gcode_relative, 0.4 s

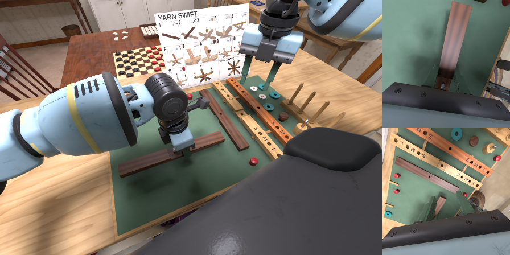R 413 -361 1017, 0 0 -100, -84 -54 0, 49. L 416 -147 858, -3 -16 -99, -99 16 1, 35. Base. Head -30 51. Camera 193 -38 1264, 54 -32 -78, -51 -86 0

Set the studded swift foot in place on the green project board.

T2 G91 G1 X25.3 Y13.5 Z6.1 A0.0 B-0.2 C14.5 S25.5
